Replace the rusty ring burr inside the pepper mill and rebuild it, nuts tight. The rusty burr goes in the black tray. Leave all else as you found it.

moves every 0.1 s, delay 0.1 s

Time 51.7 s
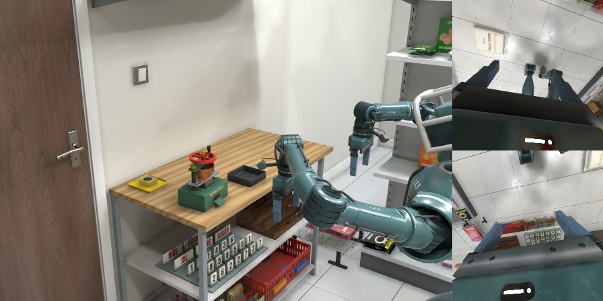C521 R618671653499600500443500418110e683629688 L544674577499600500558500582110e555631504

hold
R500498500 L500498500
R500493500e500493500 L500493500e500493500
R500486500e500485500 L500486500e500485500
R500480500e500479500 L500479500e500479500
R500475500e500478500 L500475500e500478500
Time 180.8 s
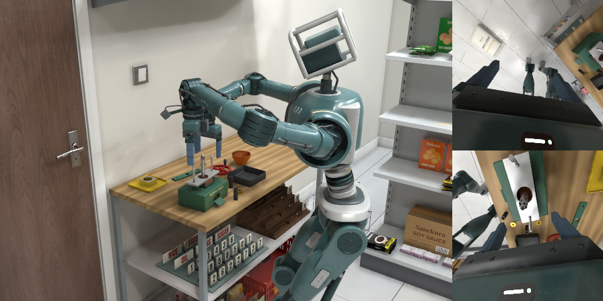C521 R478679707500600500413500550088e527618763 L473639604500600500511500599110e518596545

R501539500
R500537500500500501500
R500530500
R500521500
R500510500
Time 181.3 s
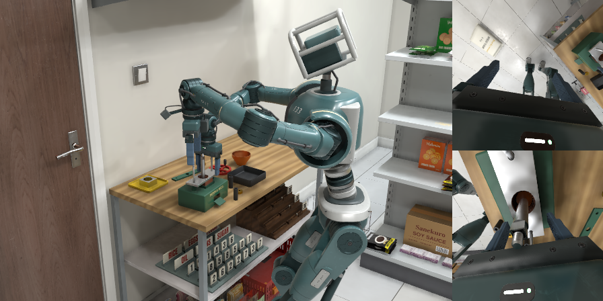C521 R479697707500600500414500550076e526627762 L473639604500600500511500599110e518596545

hold
hold
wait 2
R500500500500500500460
R500500500500500500460
R500500500500500500460
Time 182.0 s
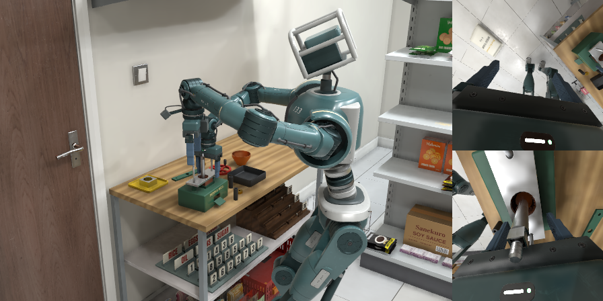C521 R479699707499600500414500550071e526628762 L473639604500600500511500599110e518596545

R500500500500500500460
R500500500500500500490
R500500500500500500490
R500493500500500500490
R500479501
R499467500
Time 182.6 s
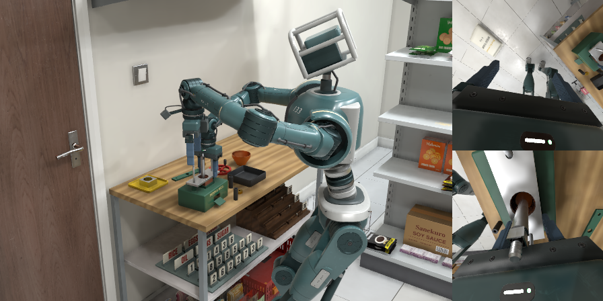C521 R479698707499600500414500550057e526628762 L473639604500600500511500599110e518596545

R499463500e501481502 Le500500500
R499465500
R499465500
R499465500
R499464500
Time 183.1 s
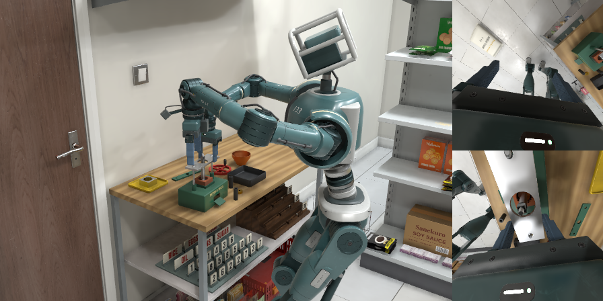C521 R478680707499600500413500550057e527619763 L473639604500600500511500599110e518596545

R498466505
R496469515
R493481529
R489499542
R488519549
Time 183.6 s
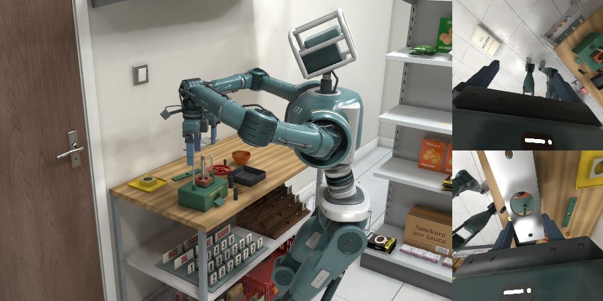C521 R477665713499600500413499550057e530613766 L473639604500600500511500599110e518596545

R489533549
R490542543500500500500e511516510
R492548537e507515506
R493552531
R494556526
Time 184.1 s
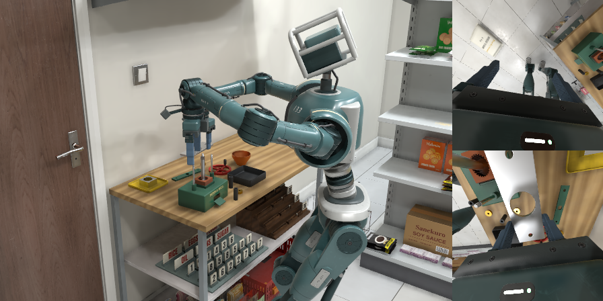C521 R471682737500600499413500550057e537621772 L473639604499600500511500599110e518596545

R496557520
R497559515
R498557510
R499551505
R500539501
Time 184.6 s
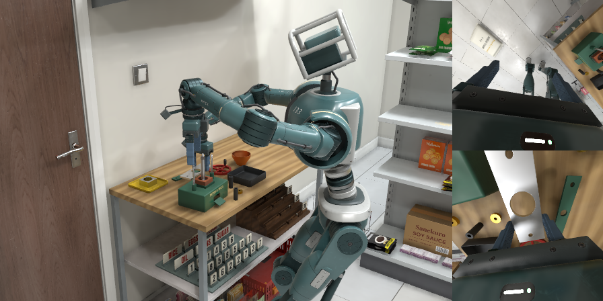C521 R468712747500600499414500550057e535633770 L473639604500600500511500599110e518596545

R500525499
R500513500
R500505500500500500500
hold
hold
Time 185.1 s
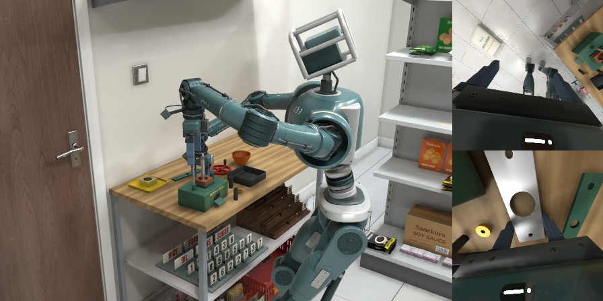C521 R468724747499600499414500550057e534639767 L473639604499600500511500599110e518596545

R500503500500500500517
hold
hold
hold
R504500498500501499500
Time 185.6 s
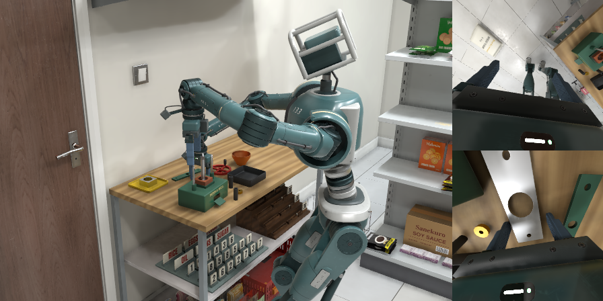C521 R467724748499600499414499550074e533639767 L473639604500600500511500599110e518596545

R503485498499505500500
R501466497499511501500
R500450494498517502500e508475511
R501443489497523502500
R502442483497526503500
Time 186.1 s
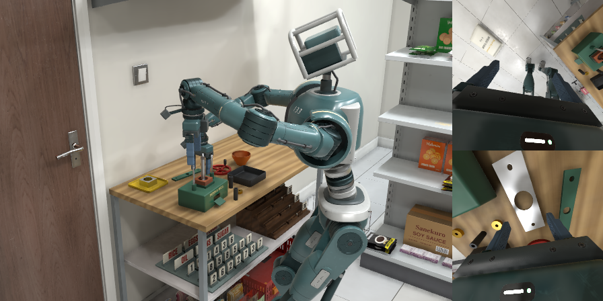C521 R468709746497600497424500565074e536633770 L473639604500600500511500599110e518596545

R502444478497528503500
R503446472497529504500
R505449467498530504500
R506454462498531504500
R506458458498533505500
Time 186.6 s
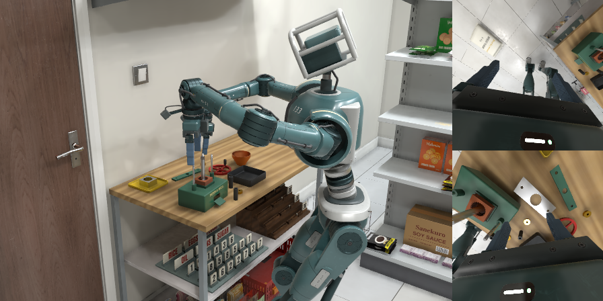C521 R471680732488599496467500594074e540622774 L473639604500600500511500599110e518596545

R507463454499534505500e485481488
R508469451500534505500e478479481
R509480448501534505500
R510492449501534505500
R508509461501528505500
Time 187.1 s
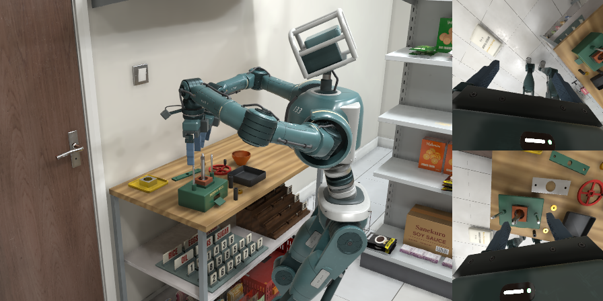C521 R475664706479598506527500596074e531613766 L473639604500600500511500599110e518596545

R505521477501521504500
R503517490500512502500
R501506497
hold
hold
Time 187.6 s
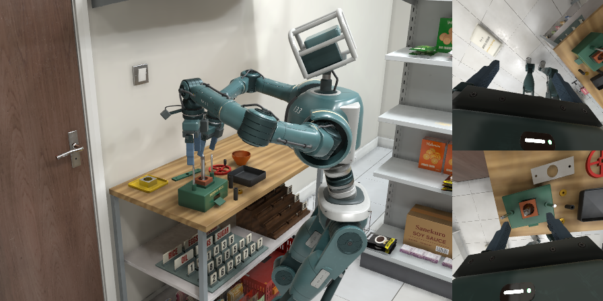C521 R477670697477596513551501586074e523613757 L473639604500600500511500599110e518596545

R499513500
R499527500499499499500
R500534500
R501535501
R501535500e497515497
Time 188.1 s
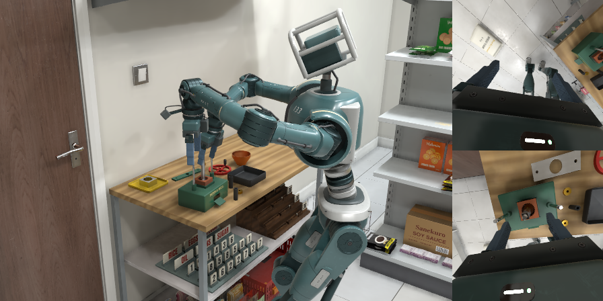C521 R477681697478597512550501586074e522618757 L473639604500600500511500599110e518596545

R501536500e497513497
R500534500
R500532500
R500524500
R501517500
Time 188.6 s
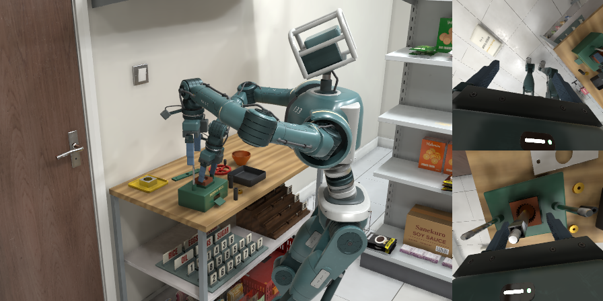C521 R477699697478597512550501586074e521626756 L473639604500600500511500599110e518596545

R501508500
R500502500
hold
R500500500
R500500500500500500460
R500500500500500500460
R500500500500500500460
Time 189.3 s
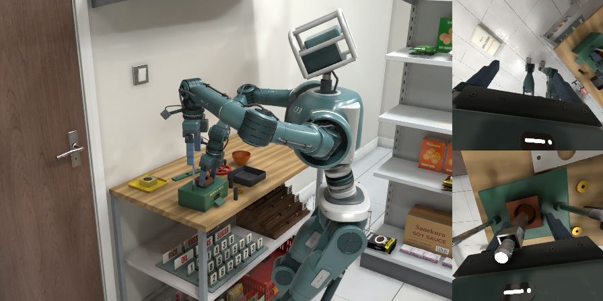C521 R477702697478597512550501586071e521629755 L473639604500600500511500599110e518596545

R500500500500500500460
R500500500501500500490
R500500500500500500490
R500498500500500500490
R500485500
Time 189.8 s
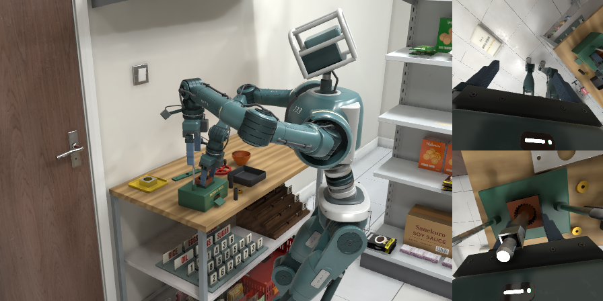C521 R477702697478597512550501586056e521629755 L473639604500600500511500599110e518596545

R499470500
R499461500
R500459499
R499460499
R499461500e502480501
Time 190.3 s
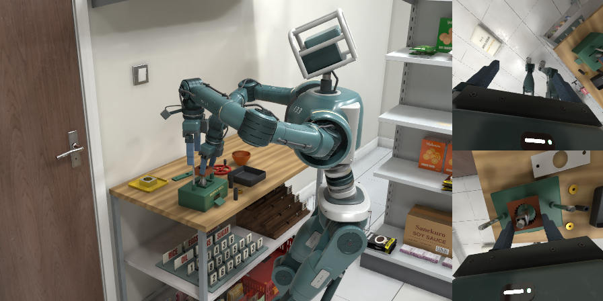C521 R477688697478597512550501586056e521622757 L473639604500600500511500599110e518596545

R500462500e502479500
R500462500e502480499
R502464502e504482501
R505468507500501500500
R516481518500502500500
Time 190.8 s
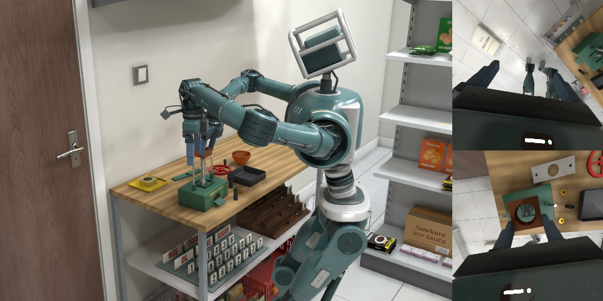C521 R478668698478597512550501587056e523612758 L473639604500600500511500599110e518596545

R526495530500502500500
R534510539500502500500
R538520542500503500500
R539527542501503500500
R538529541501503500500
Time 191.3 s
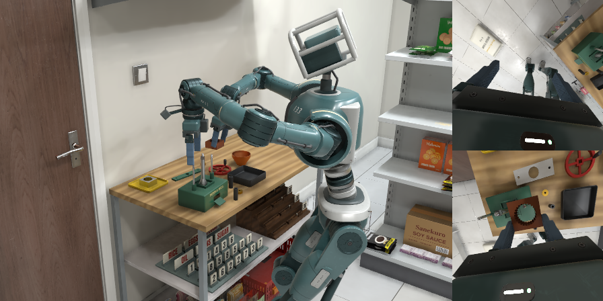C521 R491668713478597513553501585056e538614772 L473639604500600500511500599110e518596545

R537531540500503500500
R536532539500503500500
R536534539
R534535537501502500500
R533537536501503500500
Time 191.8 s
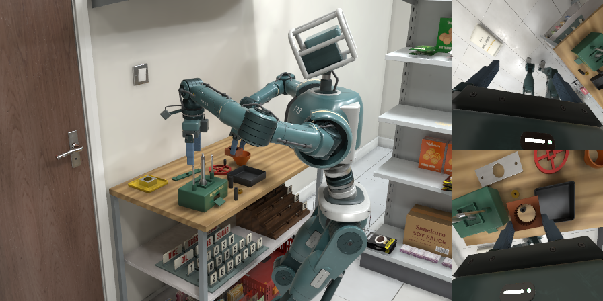C521 R510685735478597514557501582056e568623785 L473639604500600500511500599110e518596545

R530537532
R521534522500502500500
R512528513
R505515505
hold
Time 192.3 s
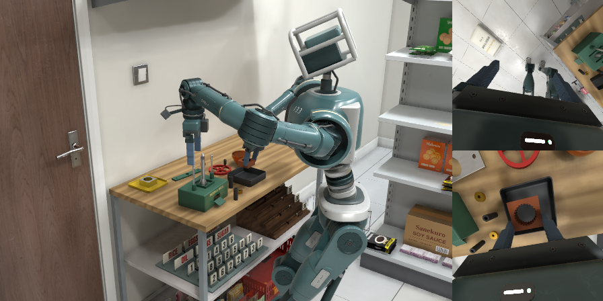C521 R523704749479597515560501580056e587625787 L473639604500600500511500599110e518596545

hold
hold
R499499500
hold
R500505500
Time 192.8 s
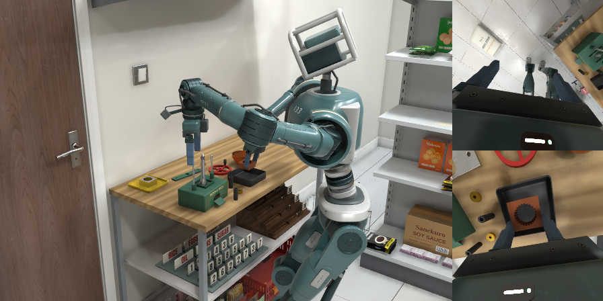C521 R523705749479597515561501580056e587626787 L473639604500600500511500599110e518596545

R500516501
R500525501
R500527501
R500523500
R501518500
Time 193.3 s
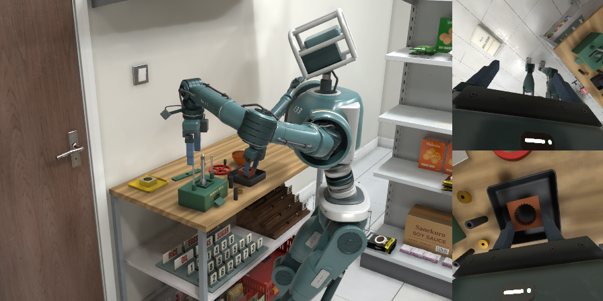C521 R523716750479597515561501579056e583627787 L473639604500600500511500599110e518596545

R501511500
hold
R500501500
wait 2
R500502500500500500518
hold
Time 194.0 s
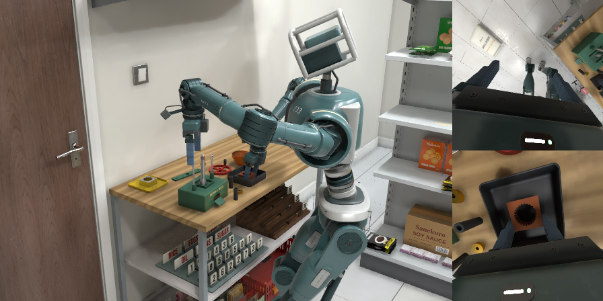C521 R523720749479597515561501580056e580629787 L473639604500600500511500599110e518596545

hold
hold
R500492501500501500500
R498480504500502500500
R493472515501504500500
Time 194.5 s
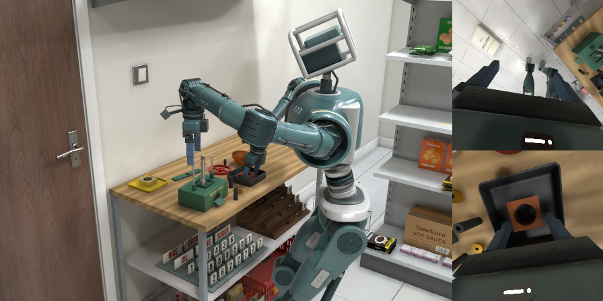C521 R523719750479597515561501579074e580629787 L473639604500600500511500599110e518596545

R486473531501507500500
R480478545500509500500
R476483554500510500500
R475487557500511500500
R475490558500511500500
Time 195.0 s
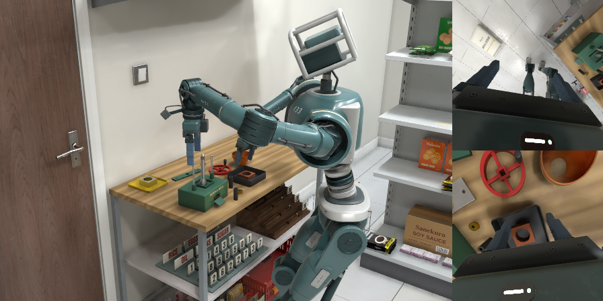C521 R515707767481597518571500571074e588625787 L473639604500600500511500599110e518596545

R475493558501511500500
R475495558501511500500
R474498559501511500500e474499500 Le500500500
R475501559501511500500e469498499
R477504554501510501500
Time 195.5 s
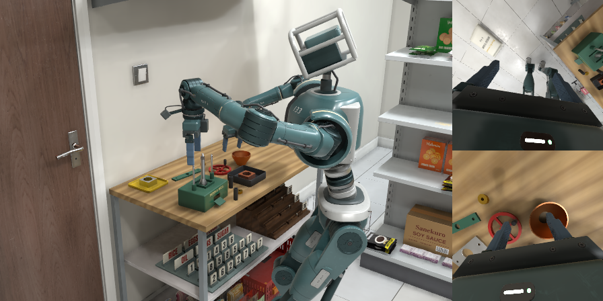C521 R502704798486597521583500555074e580625787 L473639604499600500511500599110e518596545

R482511543501509500500
R488511528501506500500
R495506512
hold
hold
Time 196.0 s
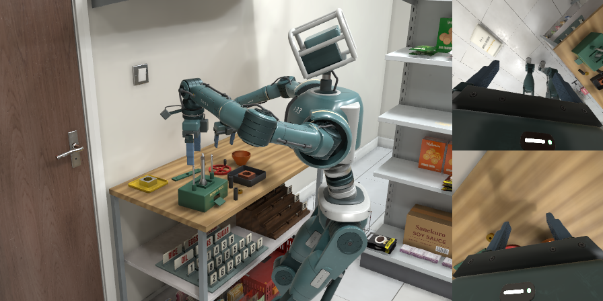C521 R493707817488597523590501544074e567626785 L473639604500600500511500599110e518596545

hold
hold
hold
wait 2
B500501503
B502502513
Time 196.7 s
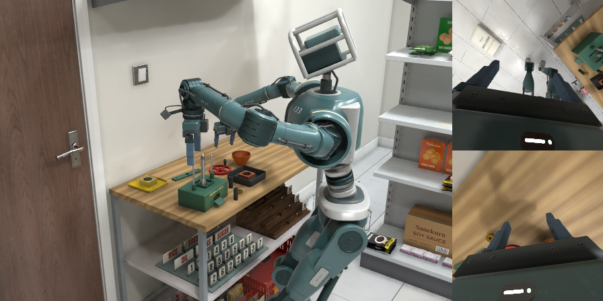C521 R493707816488597523590500544074e567626785 L473639604500600500511500599110e518596545

R500500500 B504504528
B506507544
B508509556
B509511565
B510512571
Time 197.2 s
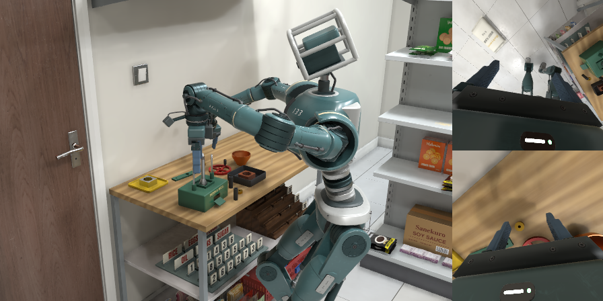C521 R468707798485597521583501556074e549627779 L477639585500600500497500600110e528596535

B510512574
B510512575
B509511570
B509510562
B508508553
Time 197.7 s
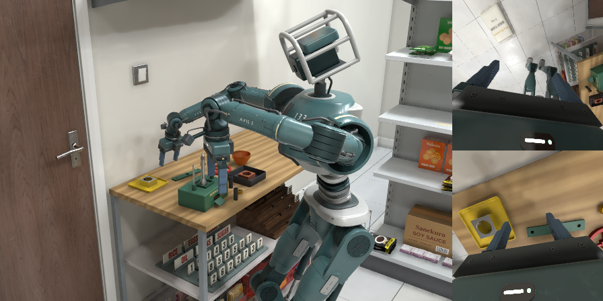C521 R428707755480597517565500576074e511627758 L493639552500600500471500596110e555596517

B506506540
B503504525
B501502511
hold
hold
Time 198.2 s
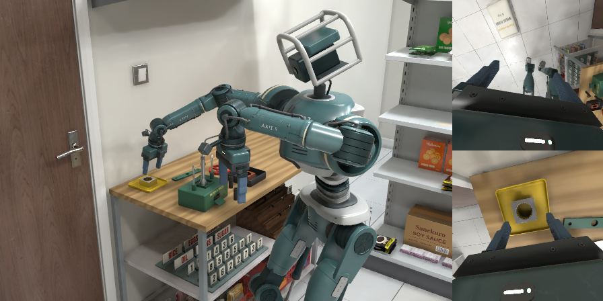C521 R416707736478597515557500582074e495627744 L502639540500600500461500592110e570596511

hold
hold
hold
R497510497500501500500
R494518494500502500500
R495515494
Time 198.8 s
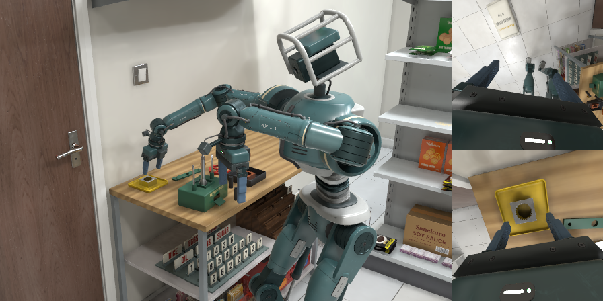C521 R415708736478597515557500582074e494627744 L502639541500600499461500592110e570596511

hold
hold
hold
hold
hold
hold
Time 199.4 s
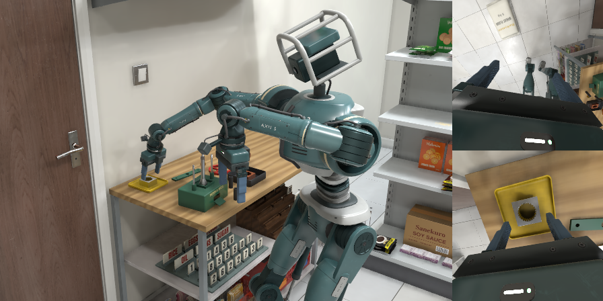C521 R414712734479597515558500581074e492628741 L502639541500600499461500592110e570596511

R499499501
hold
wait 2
R500505500
R501509500
R501512500
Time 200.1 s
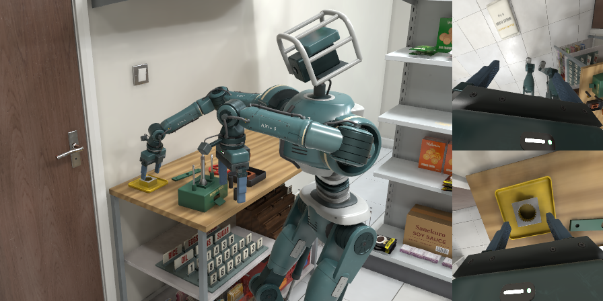C521 R414712734479597515558500581074e492629741 L502639541500600499461500592110e570596511

R501513500
R500513500
R500511500
R500507500
hold
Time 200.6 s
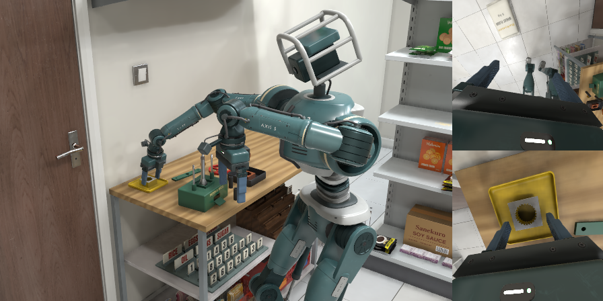C521 R414719734479597515558500581074e490631739 L502639541500600499461500592110e570596511

hold
R500499500
R500499500500499500460
R500500500500499500460
R500500500500500500460
R500500500500500500460
